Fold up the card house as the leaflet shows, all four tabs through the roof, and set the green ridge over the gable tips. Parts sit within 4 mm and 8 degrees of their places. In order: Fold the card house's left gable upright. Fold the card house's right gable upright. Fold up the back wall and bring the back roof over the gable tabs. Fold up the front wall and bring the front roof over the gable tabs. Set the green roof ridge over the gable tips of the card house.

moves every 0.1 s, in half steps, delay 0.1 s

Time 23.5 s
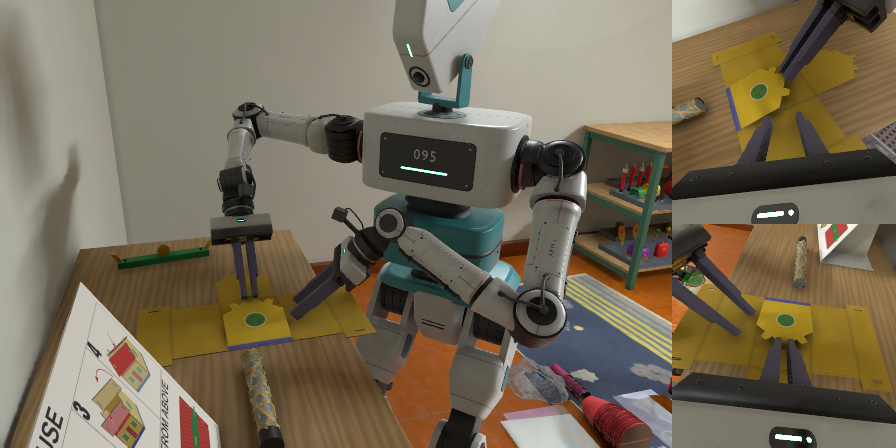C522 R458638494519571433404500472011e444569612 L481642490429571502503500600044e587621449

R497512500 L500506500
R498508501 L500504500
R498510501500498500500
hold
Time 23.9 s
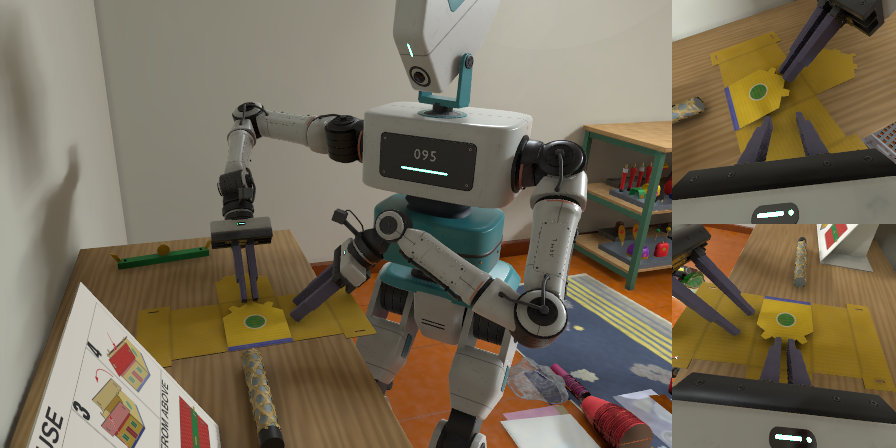C522 R457639494520570432404500472011e444569612 L481643490429570502503500600044e587622449

hold
hold
Re500510500 Le502500499
hold
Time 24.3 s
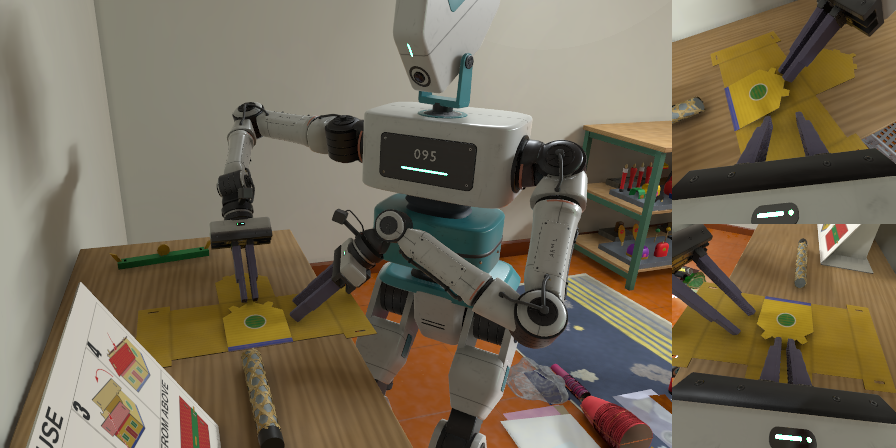C522 R458639494520570431404500471011e444569612 L481643490429570502503500600044e587622449

Re501514502 Le502500499
hold
Re504514502
hold
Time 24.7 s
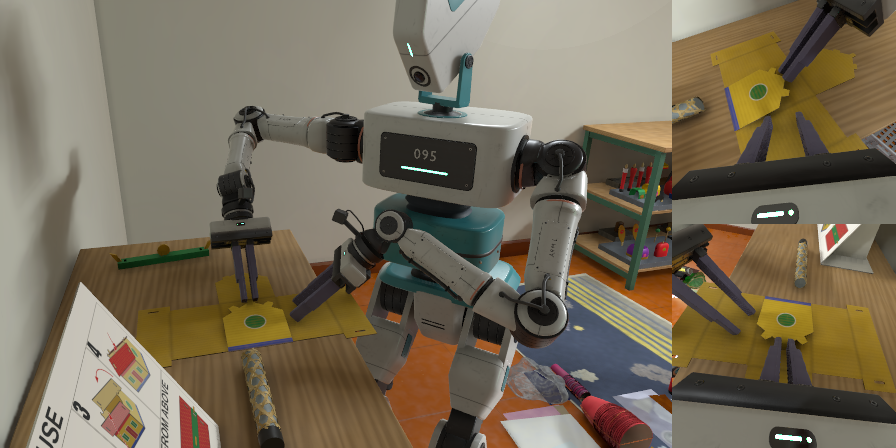C522 R458639494520570431404500471011e445572613 L481643490429570502503500600044e587621449

Re504518502
hold
Re504520502
hold
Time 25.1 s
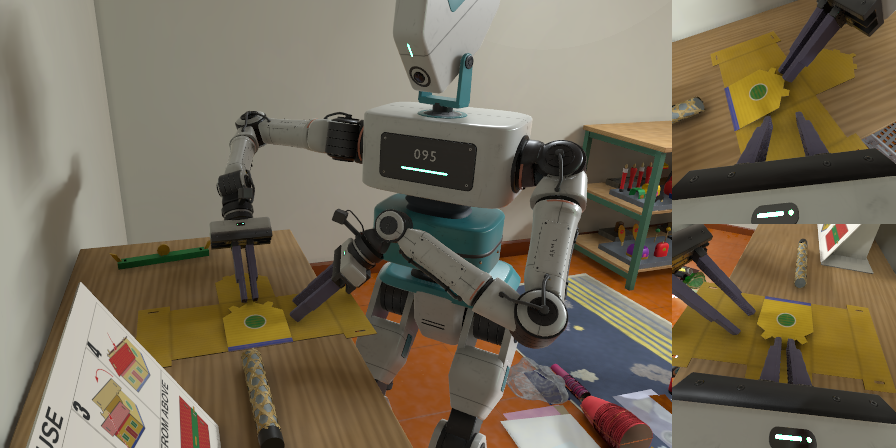C522 R457639494520570431404500471011e445575613 L481643490429570502503500600044e587622449

Re502516499
hold
hold
hold
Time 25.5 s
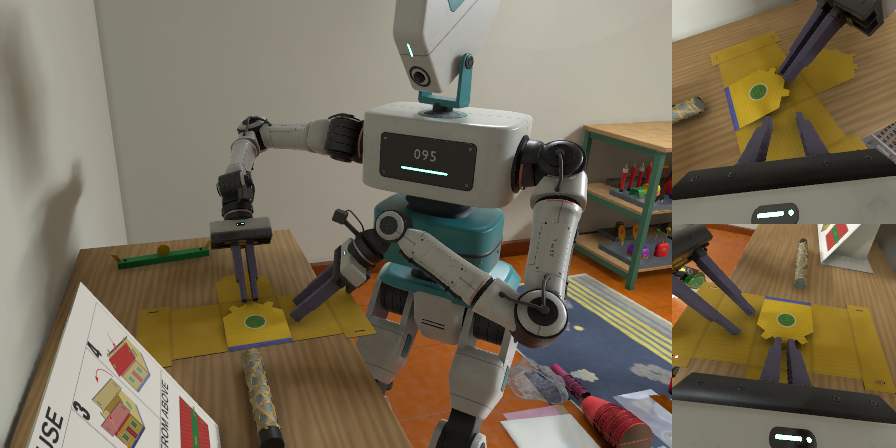C522 R457639494520570431404500471011e446579614 L481643490429570502503500600044e587621449

R500502500
R500492500504502499500
R501474494506502501500
R503458490507500503500
R504448485507500503500
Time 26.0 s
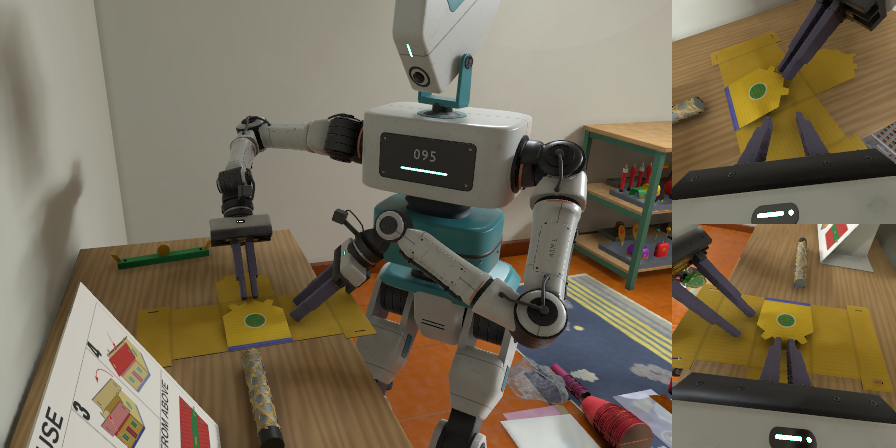C522 R458637494520572433404500472011e446578613 L481643490429570502503500600044e587621449

R506442477507500503500
R509438464507500503500
R512436455508500501500
R517442444510500503500
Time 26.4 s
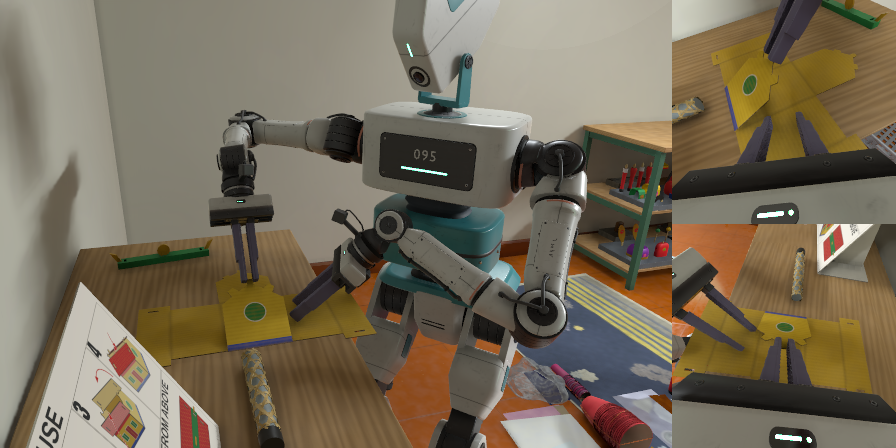C522 R459624489518576437404500472011e440573606 L481643490429570502503500600044e587621449

R518450439510500503500
R518462439507500503500
R517474441507500503500
R515484448507500503500
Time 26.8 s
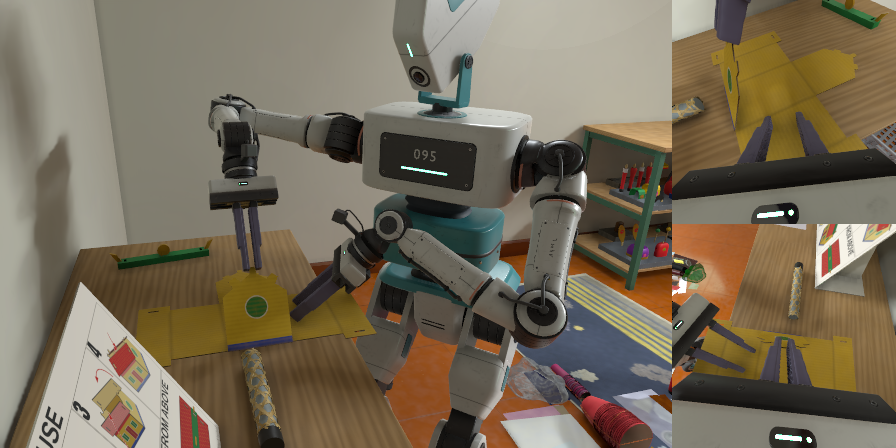C522 R463612476517581443404500472011e433560587 L481643490429570502503500600044e587621449

R512492455506500501500
R511498463503500500500
R510500469503500500500
R506502474503500500500
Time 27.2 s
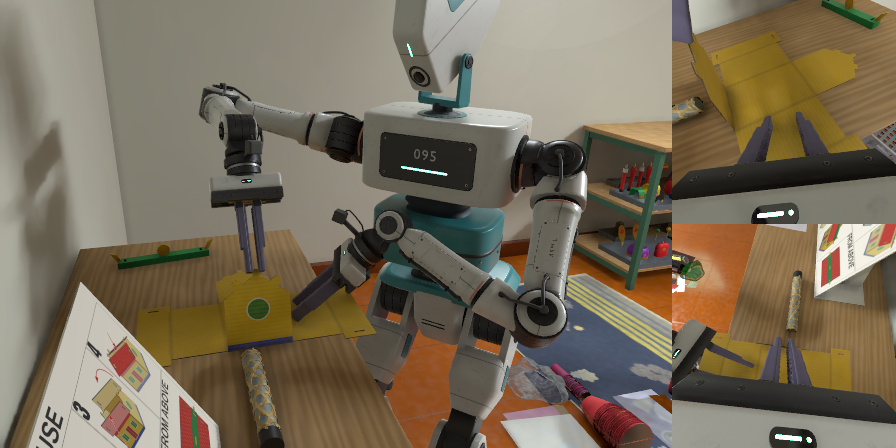C522 R466609466515583447404500472011e431552573 L481643490429570502503500600044e587621449

R505504479
R502506486501500502500
R501506492
hold
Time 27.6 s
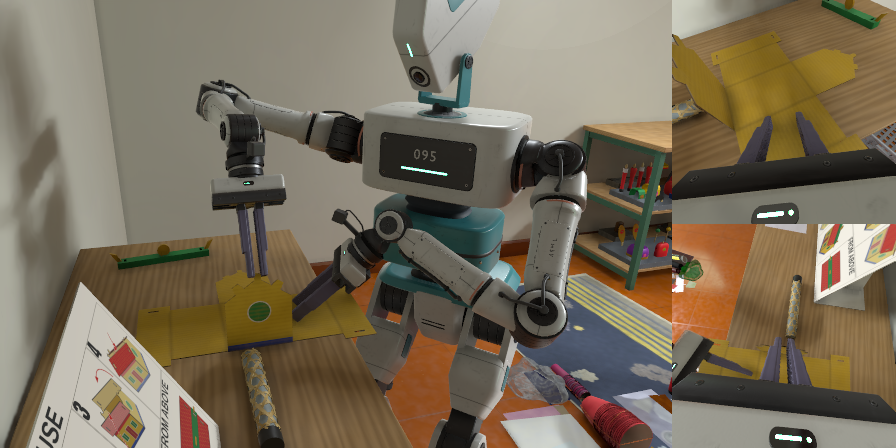C522 R467609461515584448404500472011e432550566 L481643490429570502503500600044e587621449

hold
hold
R498506501502500499513
hold
hold
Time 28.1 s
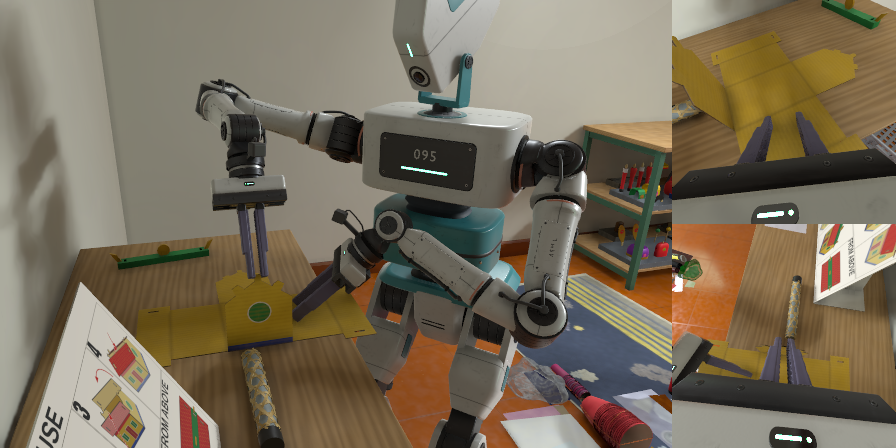C522 R468609460515585449404500472011e432550565 L481643490429570502503500600044e587621449

R500506503500500500500
hold
hold
hold
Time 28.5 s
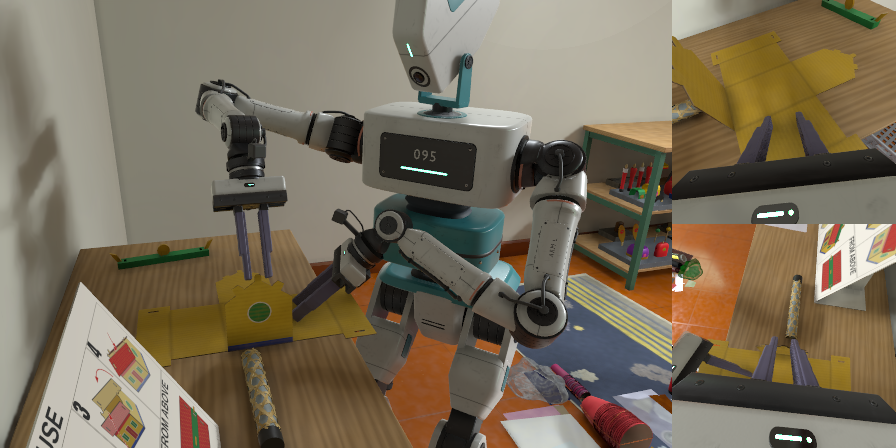C522 R468609460515585449404500472024e432550565 L481643490429570502503500600044e587621449

hold
R498492501503500500500
R496484505506500501500
R489486530512500504500e505484507
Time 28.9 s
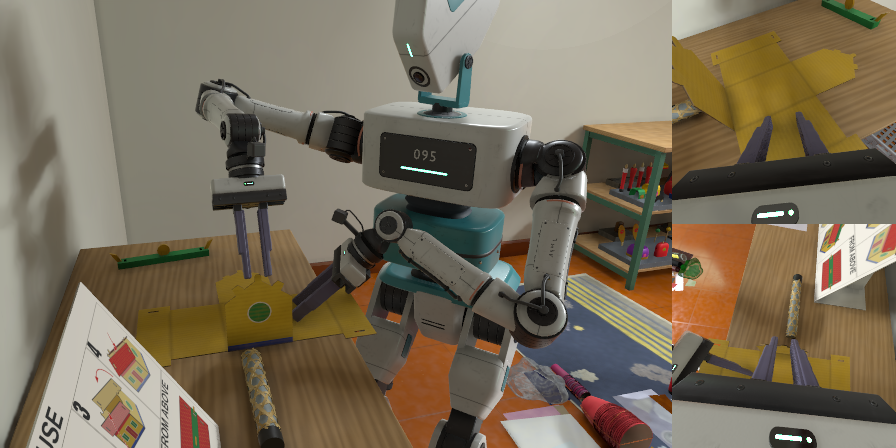C522 R467607461515586450404500472024e432549565 L481643490429570502503500600044e587621449

R481494560519500506500e504486524
R476506578519500506500
R473520587518500505500
R471532594518500505500
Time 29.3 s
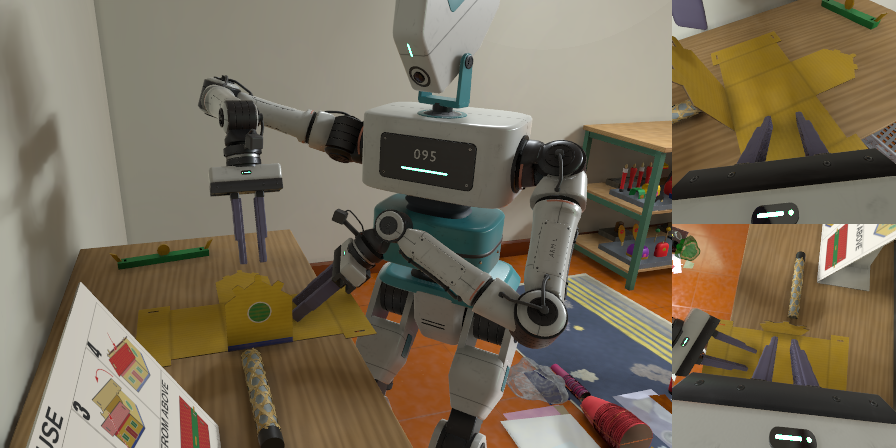C522 R463608474511591461404500472024e432548571 L481643490429570502503500600044e587621449

R470540597518500505500
R472540596516500506500
R472538593515498504500
R473536590515500504500
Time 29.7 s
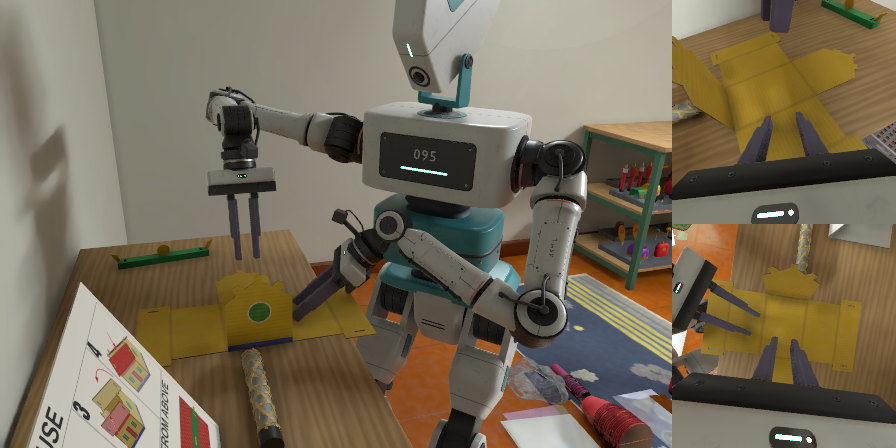C522 R457616495508596472404500472024e433556585 L481643490429570502503500600044e587621449

R473538590516500506500
R472538596516500506500
R471540598518500505503
R470538597517500503500
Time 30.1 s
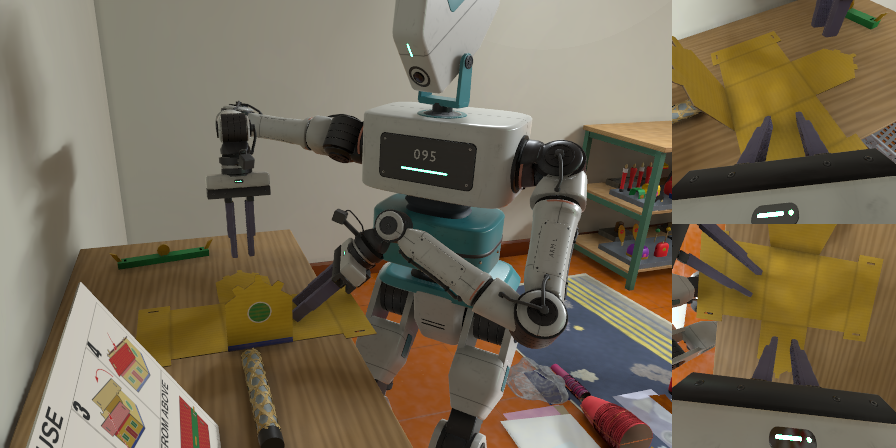C522 R451624516505598482404500472024e437568600 L481643490429570502503500600044e587621449

R471538591515500504500
R474546584519500506500e533546543
R477552572522500507500e522528528
R485546548519500506500e508502511
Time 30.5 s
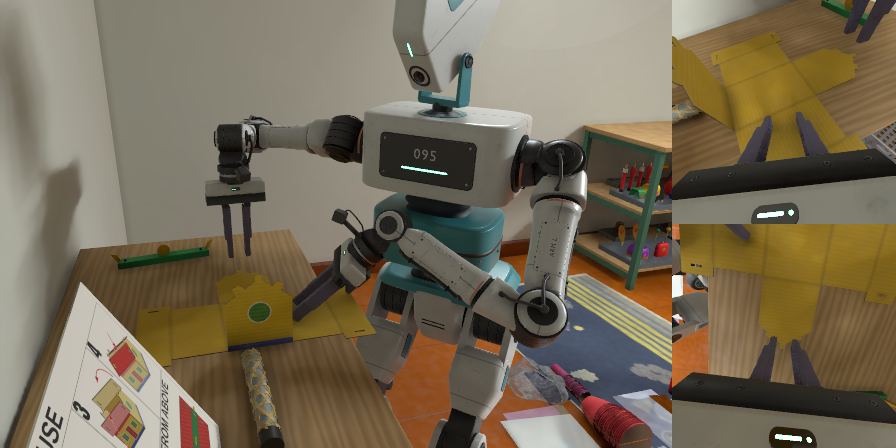C522 R445635537501600496404500472027e446580613 L481643490429570502503500600044e587621449

R493536525513500505500e497484500
R496518508507500503500e495484496
Re498496497
R500500500
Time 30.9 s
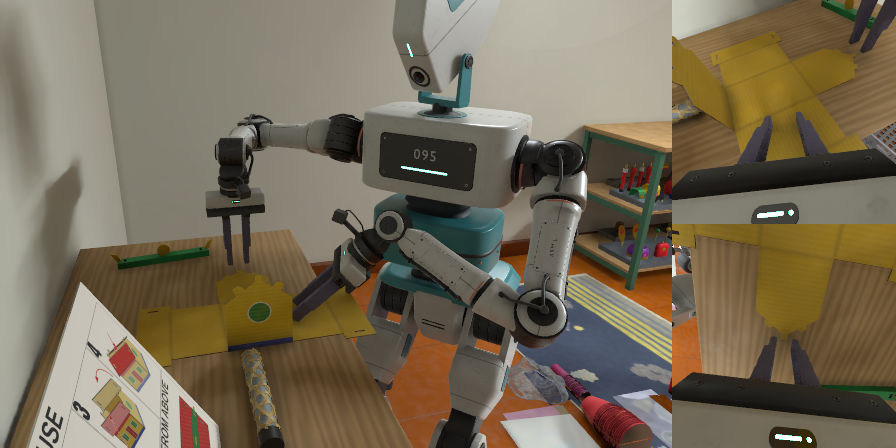C522 R444640540499600503404500472027e446578613 L481643490429570502503500600044e587621449

hold
R500502500500500500495
R500508500
R500514500500500500493
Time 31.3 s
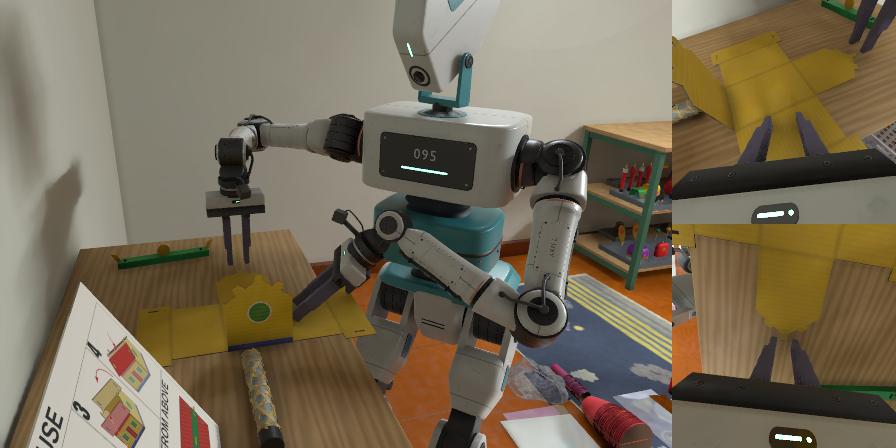C522 R444640540499600503404500472027e446578613 L481643490429570502503500600044e587621449

R500518500
R501520502
R500518500
R500512500
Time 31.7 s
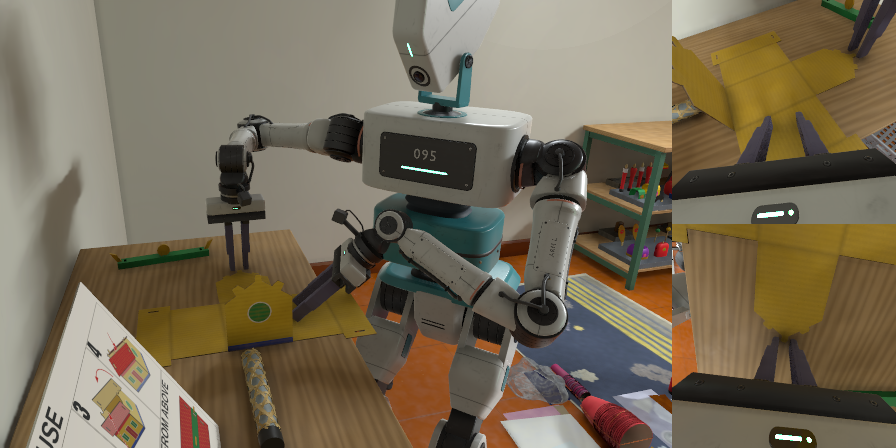C522 R444644540499600503404500472020e446578614 L481643490429570502503500600044e587621449

R500508500
hold
R500504500
hold
hold
R500504500500500500489
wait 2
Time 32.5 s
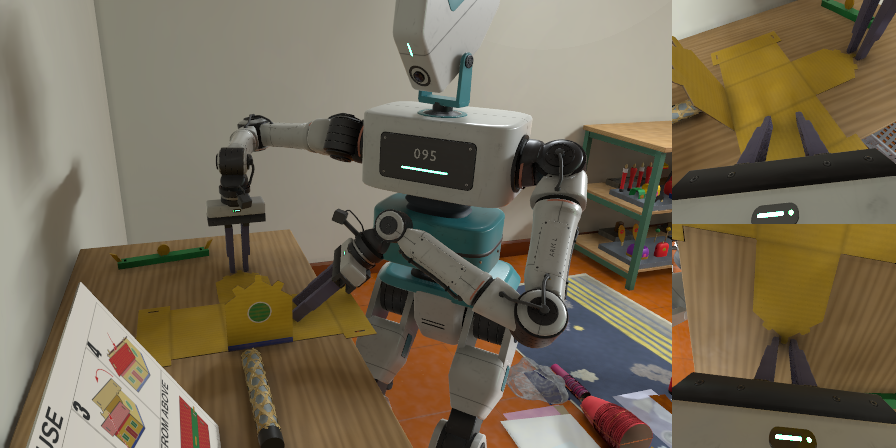C522 R444645540499600502404500472020e446578614 L481643490429570502503500600044e587621449

hold
hold
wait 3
R500496500499500498500
R500486500496500498500
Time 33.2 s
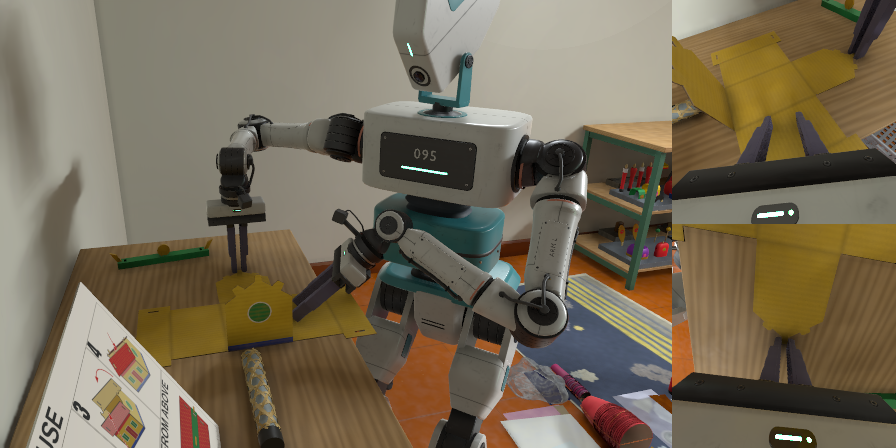C522 R444645540499600502404500472011e446578614 L481643490429570502503500600044e587621449

R500470497489500498500
R501458494483500497500
R502448489481500494500e524532520
R505442482477500492500e523530518
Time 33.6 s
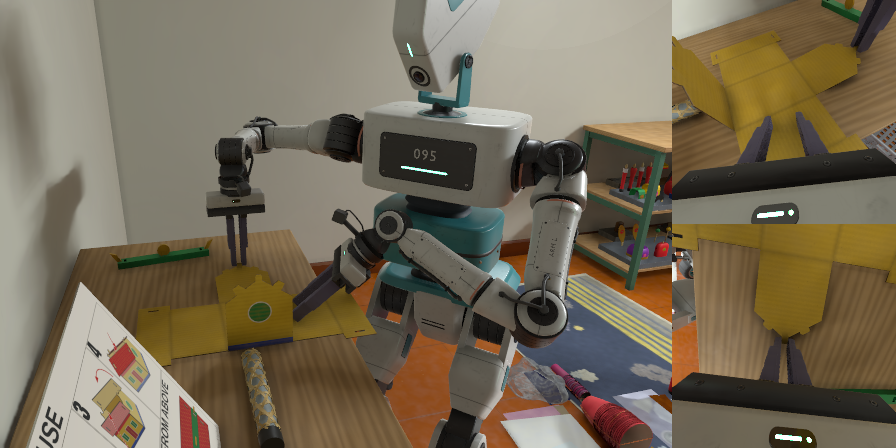C522 R444639540501600495404500472011e450581618 L481643490429570502503500600044e587621449

R508436473474500491500e515524511
R510434466473500492500
R512436455470500492500
R515442445470500492500
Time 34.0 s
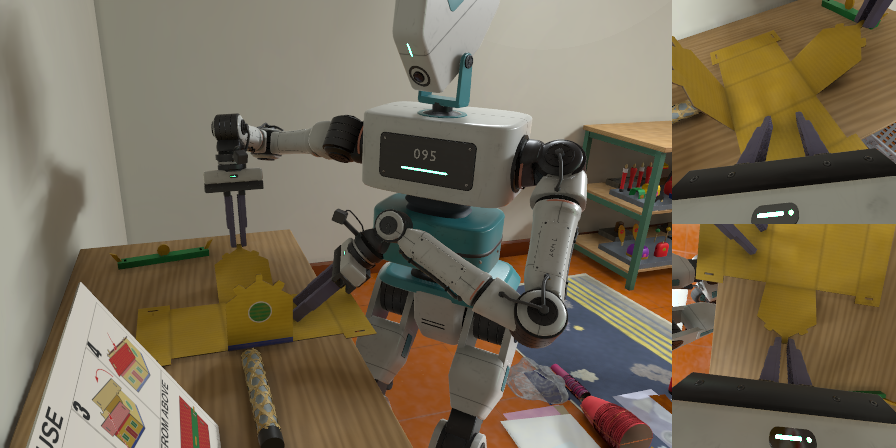C522 R446625534507597476404500472011e453587620 L481643490429570502503500600044e587621449

R517450437470500492500
R519458433470500492500
R521468432471500491500e494506495
R521478429471500491500e494506492
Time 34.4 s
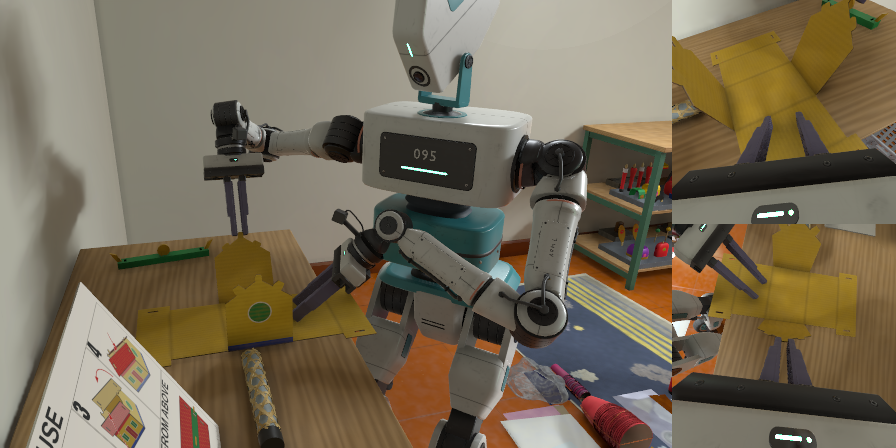C522 R449614521513588455404499472011e452587619 L481643490429570502503500600044e587621449

R520488425471500491500e496504498
R525496421471500491504e494498495
R525508417478500493500e480480485
R525518417485500496500e467460470
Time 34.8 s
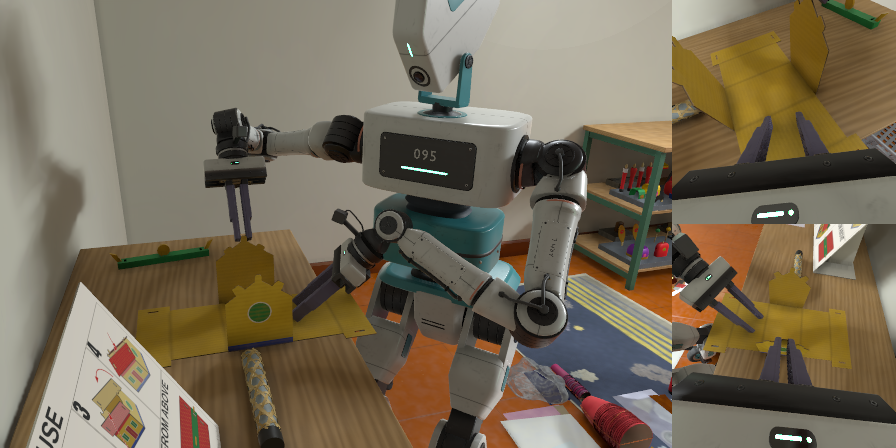C522 R454611504519575437404500472011e450586617 L481643490429570502503500600044e587621449

R524530420e456442455
R522540423e453434443
R521552429
R518562439
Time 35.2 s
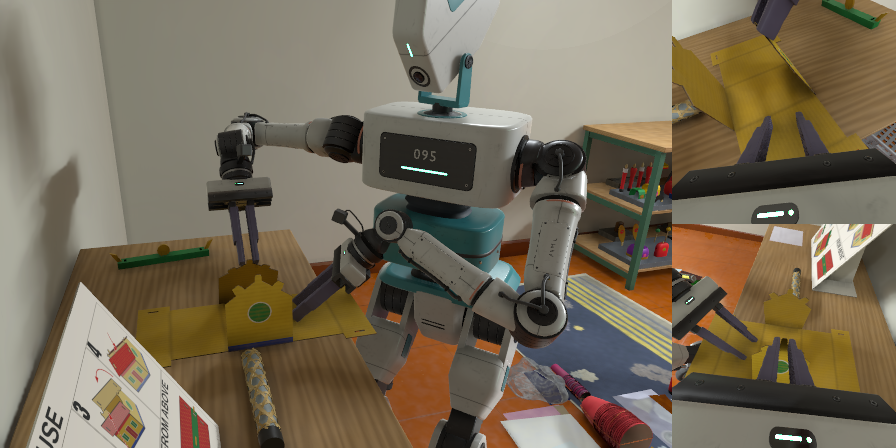C522 R460616486520571432404500472015e441574607 L481643490429570502503500600044e587621449

R513566452e470476440
R510564466e478494452
R507560478
R504554485
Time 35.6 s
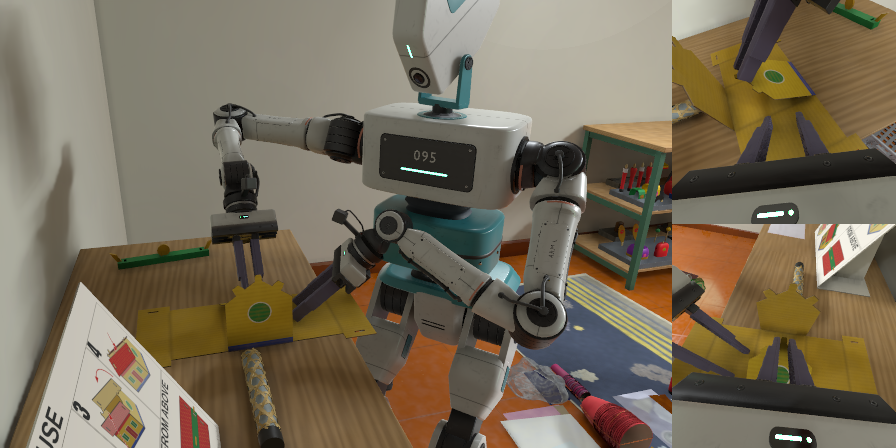C522 R463630475520571432404500472015e434568593 L481643490429570502503500600044e587622449

R501540492
R500524497e498512494 Le501500502
R500512500e498512501
Re498506501
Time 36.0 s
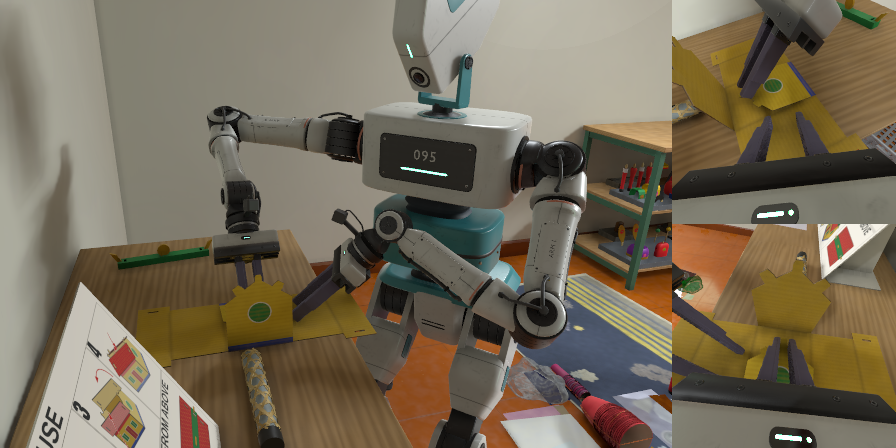C522 R464638473520570432404500472015e432569588 L481643490429570502503500600044e587622449

hold
hold
hold
Le497480482
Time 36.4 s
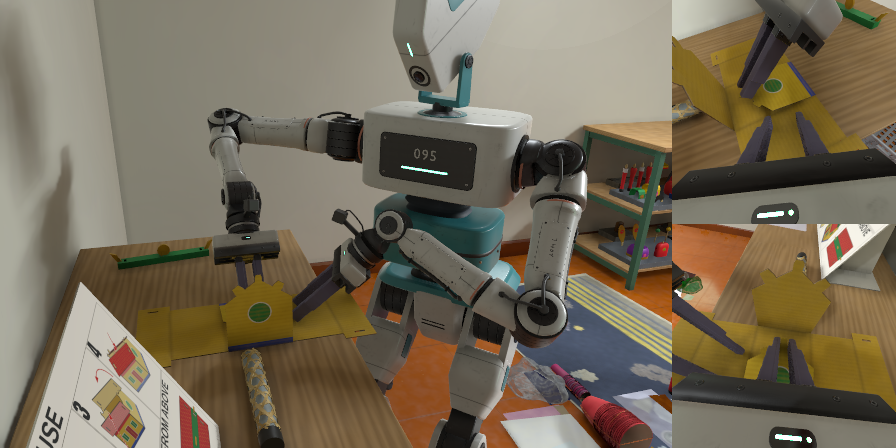C522 R464638473520570432404500472015e432569588 L481643490429570502503500600044e587621449

Le493458466
Le490446461
Le488442462
Le489440466
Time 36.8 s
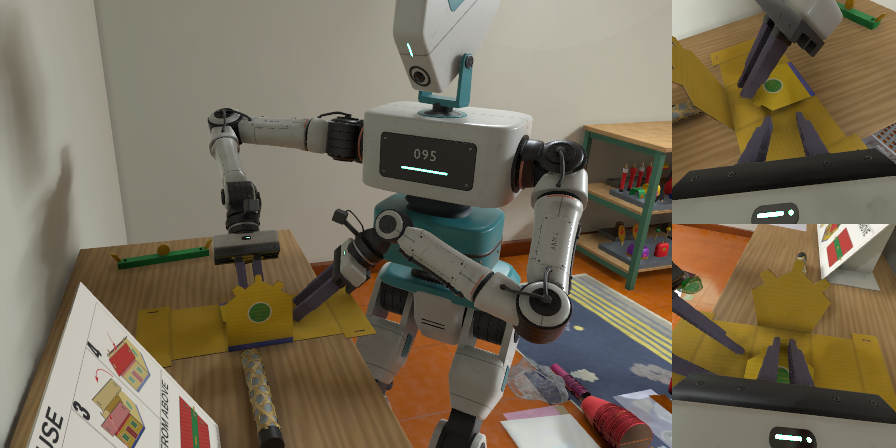C522 R464638473520570432404500472015e432569588 L481643490429570502503500600044e586614444

Le487440470
hold
Le495484493
hold
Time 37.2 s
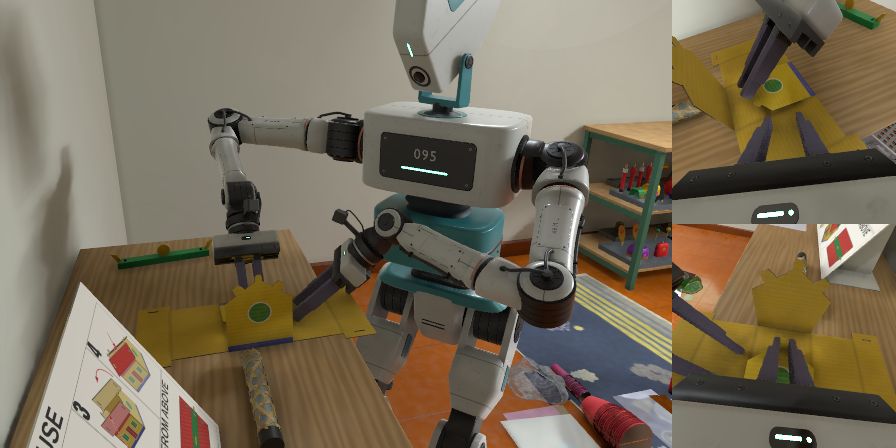C522 R464638473520570432404500472015e432569588 L481643490429570502503500600045e584603438

hold
R498508501502500499485
hold
hold
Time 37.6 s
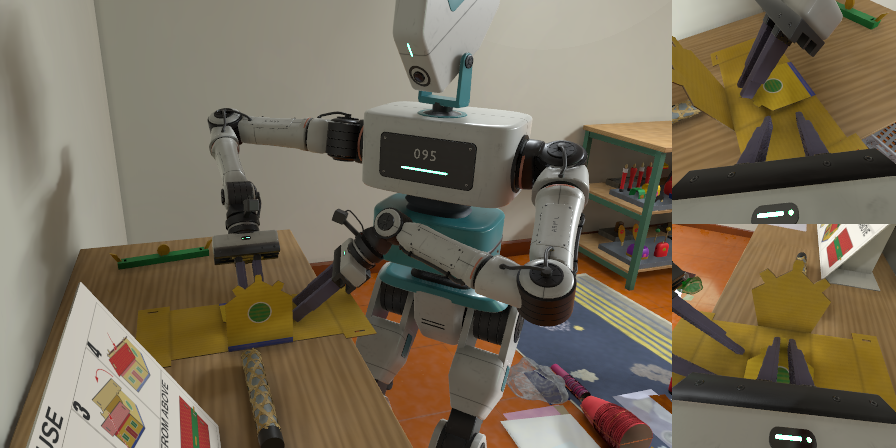C522 R464638473520570431404500472015e432569589 L481643490429570502503500600044e584602438

hold
hold
R498508501
hold
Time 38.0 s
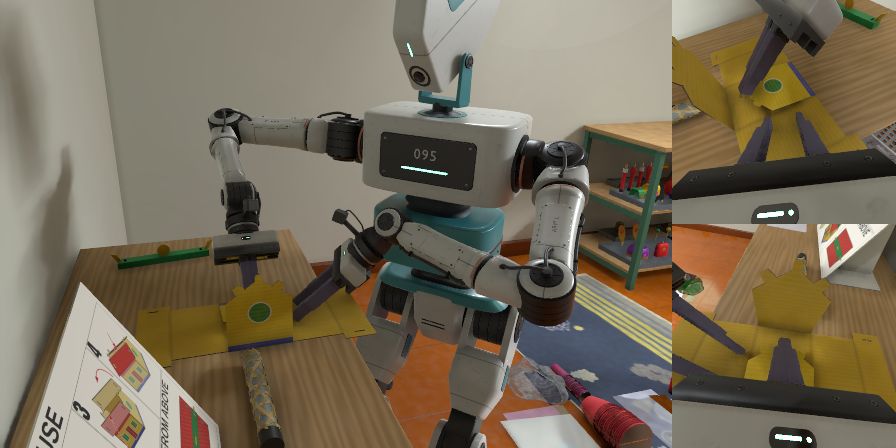C522 R464638473521570431404500472000e432569589 L481643490429570502503500600044e584602438

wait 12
R498502501
R497496502
R497476507
R495456511
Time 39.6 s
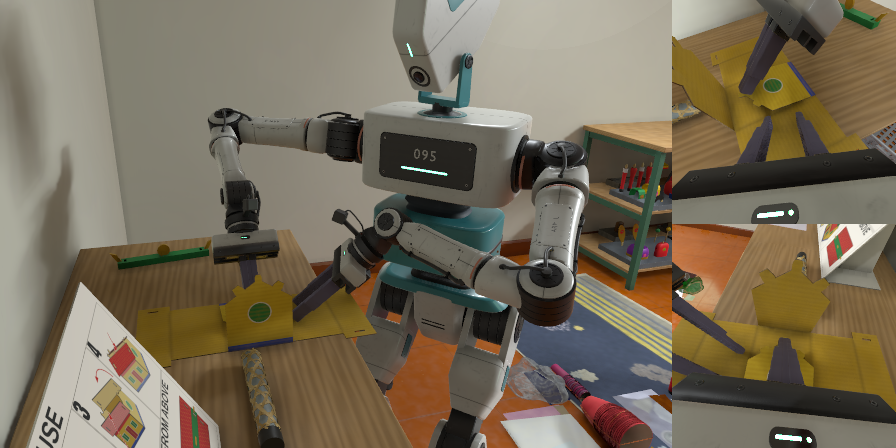C522 R463637473520570432404501472000e432569589 L481643490429570502503500600044e584602437

R494442519
R491434529
R488434545
R483436559500500500500
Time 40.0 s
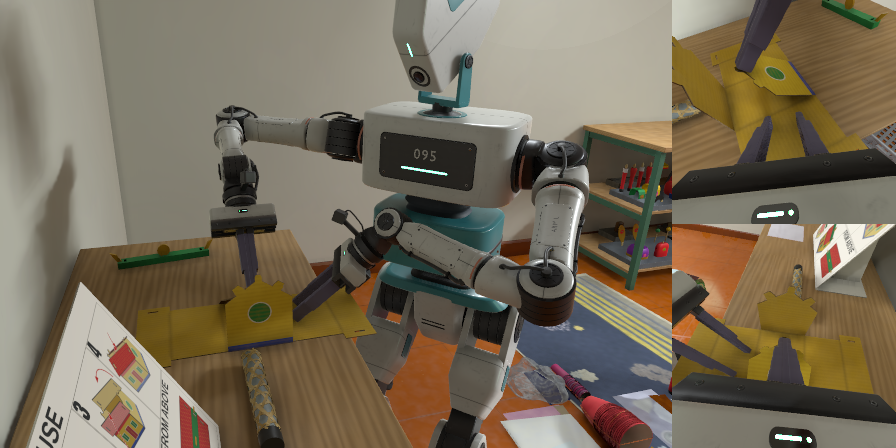C522 R462624479520570432404500472000e435569597 L481643490429570502503500600044e584602437

R481446567
R479458571e547538567
R479472571e549542559
R479486568e551542555
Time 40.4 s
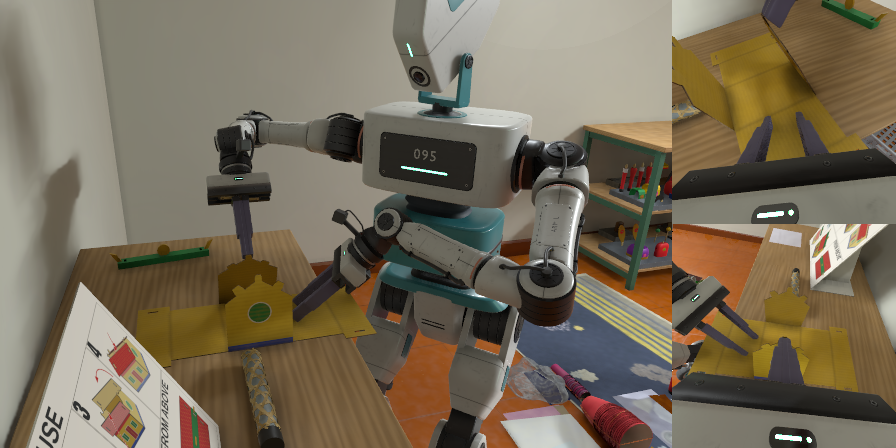C522 R457612494520570432404500472000e445575612 L481643490429570502503500600044e584602437

R485496555
R489502537
R494504519
hold
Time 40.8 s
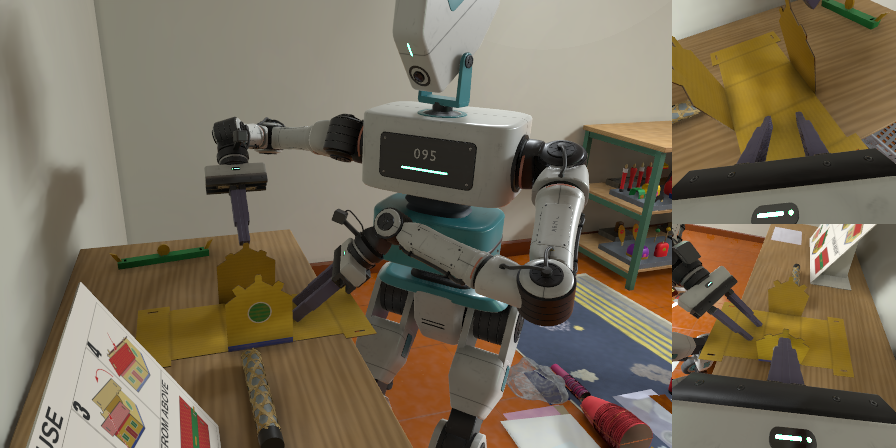C522 R454611504520570432404500472000e454582622 L481643490429570502503500600044e584602437

hold
hold
hold
R500484500
R500468497
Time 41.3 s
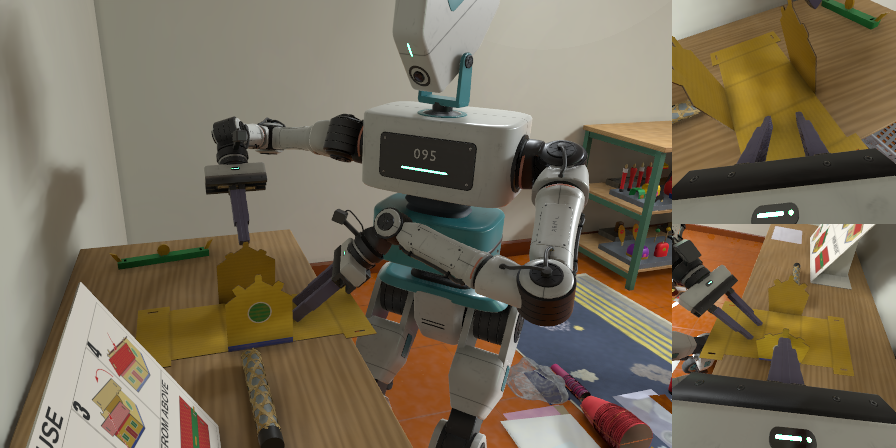C522 R454612504520570432404500472000e454583622 L481643490429570502503500600044e584602437

R505462479
R510464461500498500500
R513484452
R512510455
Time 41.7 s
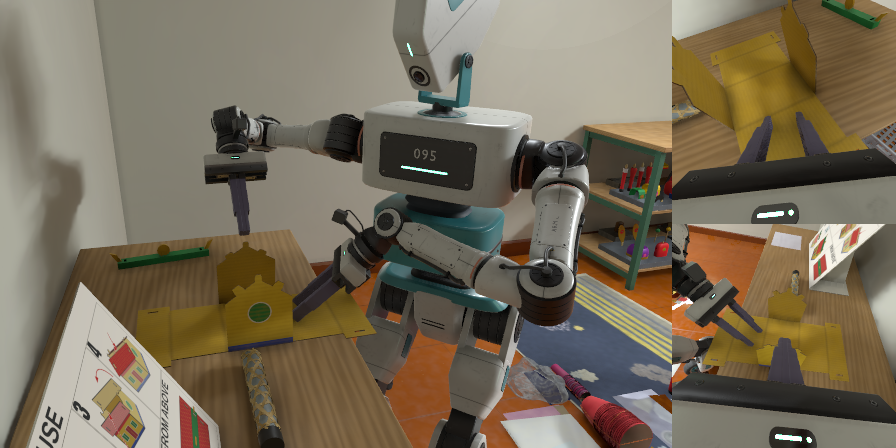C522 R456604500520571432404500471000e449579617 L481643490429570502503500600044e584602438

R507522478
R498522504
R495512521
R493504525
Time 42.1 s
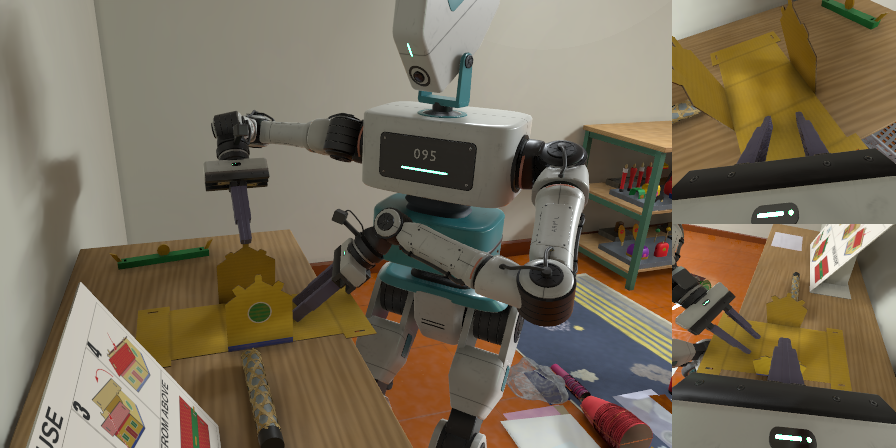C522 R457607496521570432404500471000e447577615 L481643490429570502503500600044e584602437

R493500522
R495500513
R497500507
R498500504
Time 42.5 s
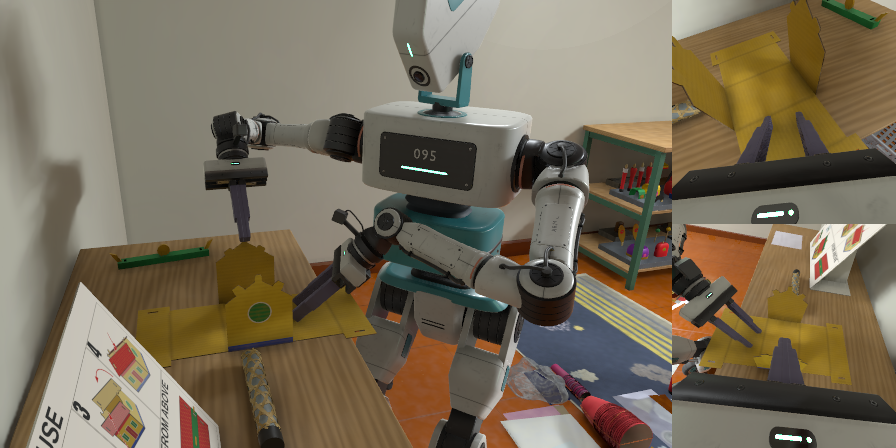C522 R456607500521570432404500471000e450579618 L481643490429570502503500600044e584602437

hold
hold
hold
R498494497 L500500500
R497488495500500500513 L500494500
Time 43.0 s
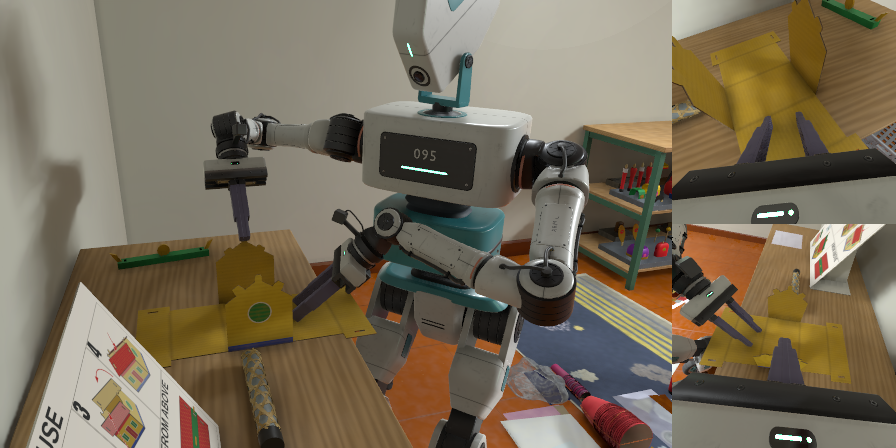C522 R455607500521570432404500471000e450579618 L481643490429570502503500600044e584602437

R491484494 L500486500500498500500
R481482494500500500537 L497480500500496500506
R457490494e489500488 L492480496500488500500
R433500496500500500534 L490484492500482500509
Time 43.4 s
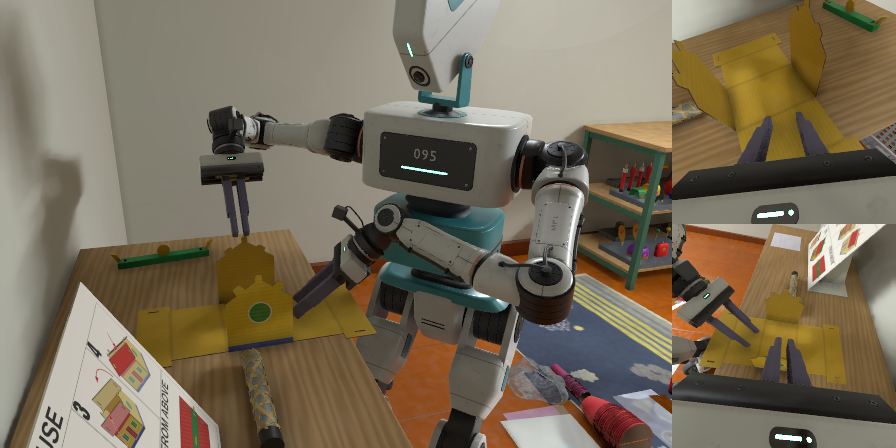C522 R453604499520570432404500471021e448578616 L481640490429571501502500600044e583601437

R419508496 L487488492500478500500
R413516495500500500511 L484490492500476500506
R417530490 L477492492500478500500
R424544485500502500510 L470496489500482500503
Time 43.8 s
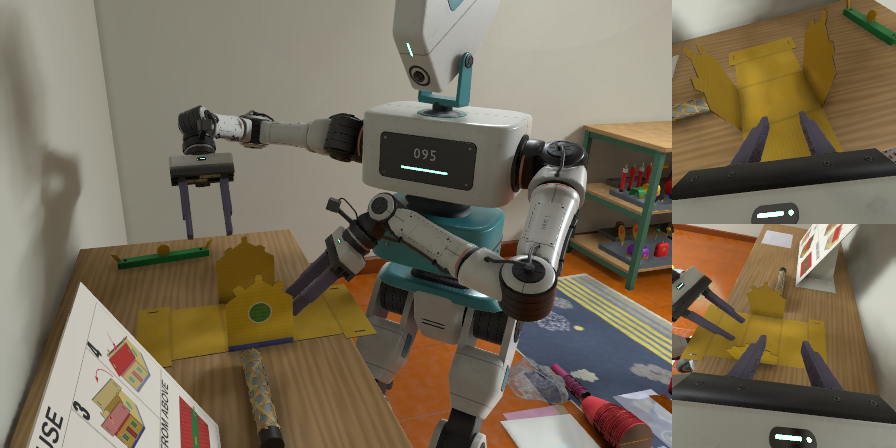C522 R436605498521570432404500471066e445576613 L478637488430571490486500599057e576602441

R429556482 L468498489500486500500
R430562481 L462500488500490500500
R437564480498502501500 L452504485500492500500
R449566482497502502500 L440506481498494501500
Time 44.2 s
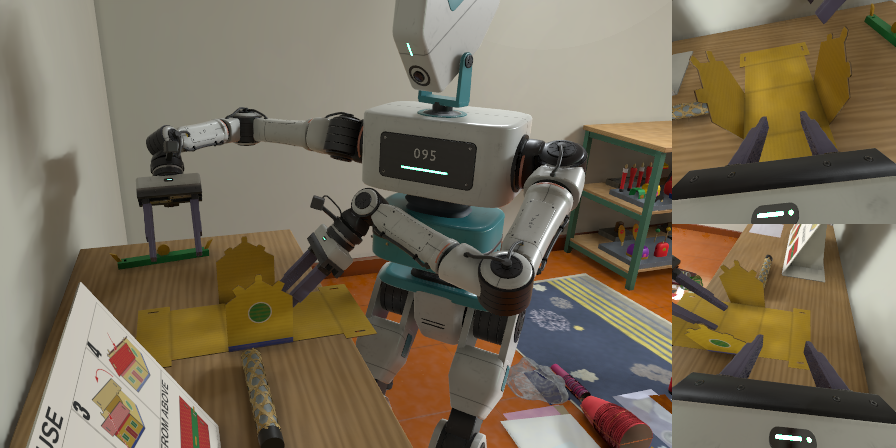C522 R420617494522570432404501471076e440572606 L471637486432571482475499597060e569602445

R459570487496500501500 L428508477498496501500
R469568490494500499500 L422510476
R477552492494502499500 L436510482
R487534495496502501500 L458506488
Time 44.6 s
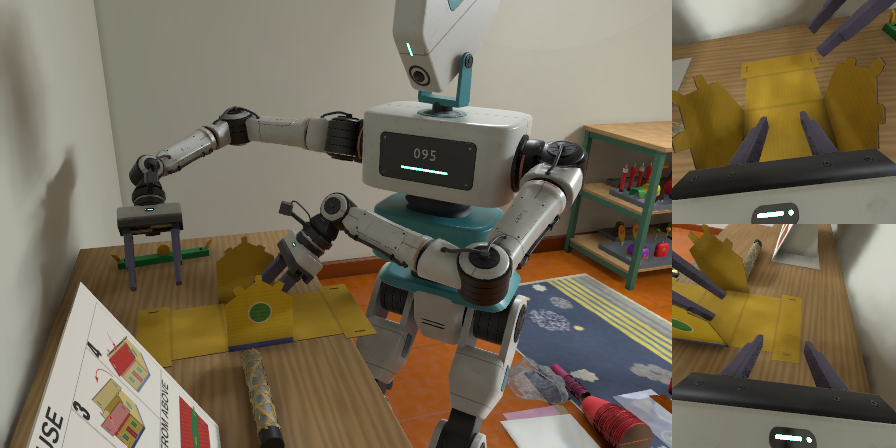C522 R410632491522568430404501471076e437570599 L455639481433571480471500596060e561600451

R493518497 L478502493
hold
hold
hold
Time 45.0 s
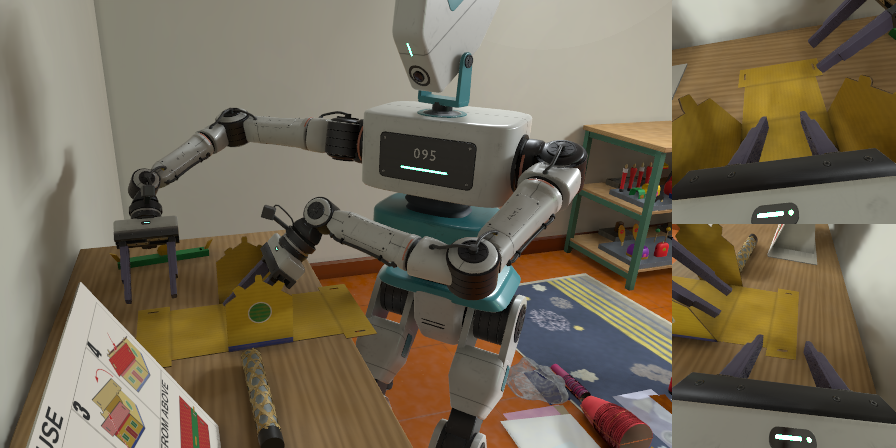C522 R408637490521567428404500471076e436570597 L449640479432571480471500596060e558600453

R501506502500500500496 L502502499
R501516502500500500494 L502506499
R500522500 L502508499
R502524499 L502510499
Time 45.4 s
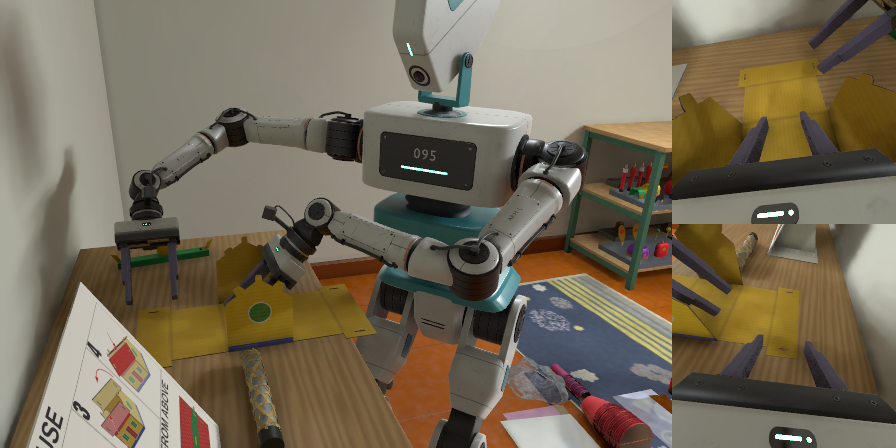C522 R409638490521567428404500471072e436571597 L450640479432571480471500596060e559600453

R500520500 L500512500
R500514500 L500510500
R500508500 L500508500
L500506500
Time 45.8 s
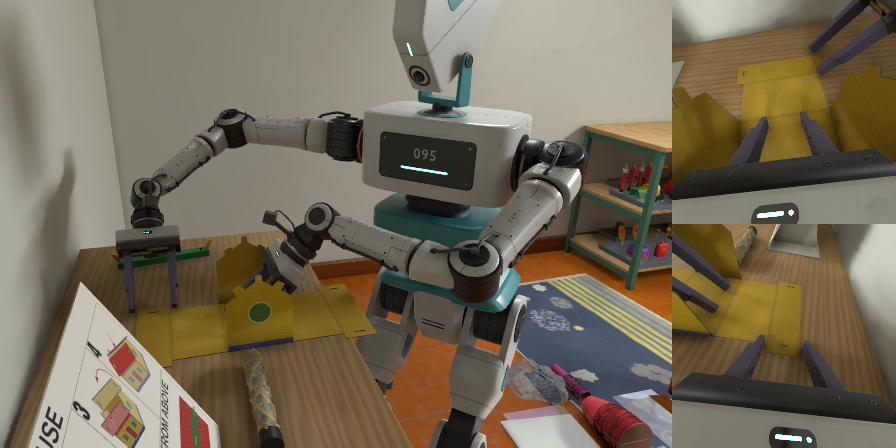C522 R409643490521567428404500471070e435571596 L450642479432571480471500596060e559601453

R500504500
hold
hold
R500504500500500500488
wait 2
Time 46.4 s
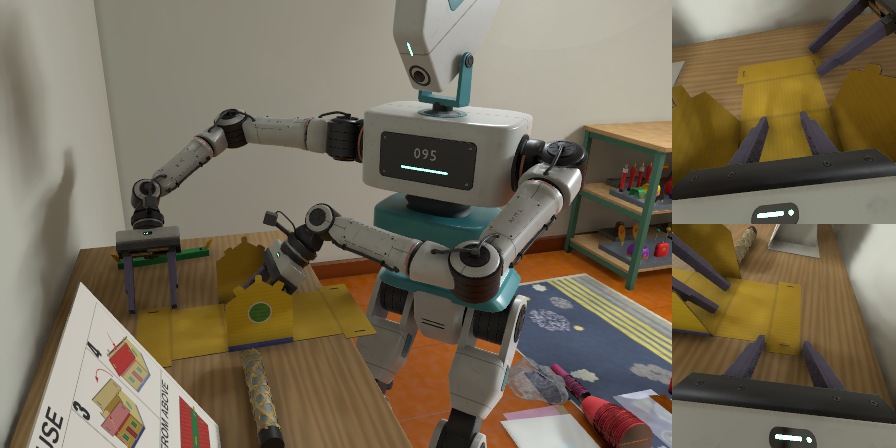C522 R409643490521566428404500471070e435571596 L450643479432570480471500596060e559601453

hold
R500504500
hold
R500504500501500502496
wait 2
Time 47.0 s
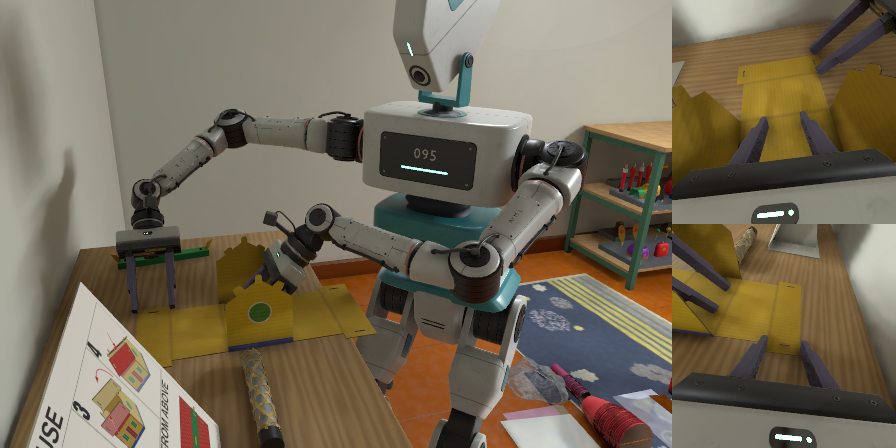C522 R409643490521566428404500471061e435571596 L450643479432570480471500596060e559601453

R501496502499500506500
R501488502498500514500
R504476502493500522500
R506466501491500529500
